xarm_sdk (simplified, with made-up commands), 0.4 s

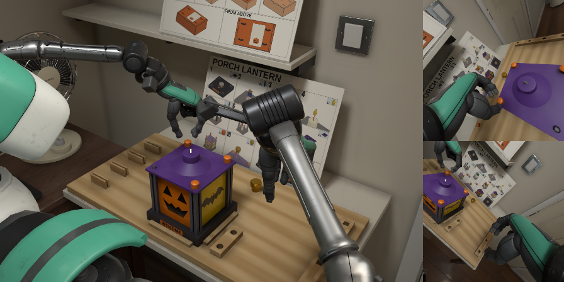R 413 -251 1117, 0 0 -100, 98 19 0, 40, tips 15 19 124, 24 74 126, 7 74 125, -10 40 66, -21 39 60. L 564 69 1044, 0 0 -100, -76 65 0, 21, tips 15 -29 125, 23 -65 125, 6 -65 126, -10 -40 66, -21 -39 59. Base. Camera -119 -508 1556, 69 51 -52, 59 -81 0
right.set_servo_cartesian([413.4, -251.3, 1116.5, -180.0, 0.0, 101.1])
right.set_gripper_position(353)
right.move_thumb(14.7, 19.3, 124.2)
right.move_index(23.7, 74.2, 125.5)
right.move_middle(6.7, 74.1, 125.2)
right.move_ring(-9.8, 40.5, 66.3)
right.move_little(-21.5, 39.4, 59.8)
left.set_servo_cartesian([564.1, 69.2, 1043.7, 180.0, -0.1, -130.9])
left.set_gripper_position(188)
left.move_thumb(15.3, -28.5, 124.5)
left.move_index(23.5, -64.9, 125.1)
left.move_middle(6.3, -64.7, 125.6)
left.move_ring(-9.8, -40.2, 66.4)
left.move_little(-21.5, -38.9, 59.2)
base.move(0.0, 0.0, 0.0)

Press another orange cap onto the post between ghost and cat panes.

right.set_servo_cartesian([413.5, -251.4, 1116.4, -180.0, 0.0, 101.1])
right.set_gripper_position(352)
right.move_thumb(14.8, 19.3, 123.9)
right.move_ring(-9.9, 40.8, 65.4)
right.move_little(-21.3, 39.5, 59.9)
left.set_servo_cartesian([564.3, 68.9, 1039.2, 180.0, -0.1, -130.9])
left.move_thumb(15.3, -29.3, 124.1)
left.move_index(23.5, -64.5, 125.6)
left.move_middle(6.2, -64.6, 125.6)
left.move_ring(-9.9, -40.4, 66.4)
left.move_little(-21.3, -38.9, 59.2)
base.move(0.0, 0.1, 0.0)
